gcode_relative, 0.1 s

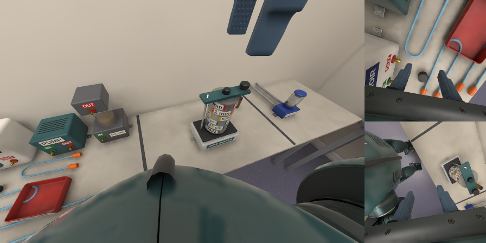R 241 -91 520, 1 0 -100, 100 -8 1, 50. L 322 646 100, -1 -1 -100, -95 -32 1, 57. Base. Head -7 50. Camera 106 -9 551, 64 -8 -76, -12 -99 0

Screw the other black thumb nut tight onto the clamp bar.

T2 G91 G1 X-6.3 Y13.5 Z-9.7 A0.2 B0.1 C0.3 S56.7
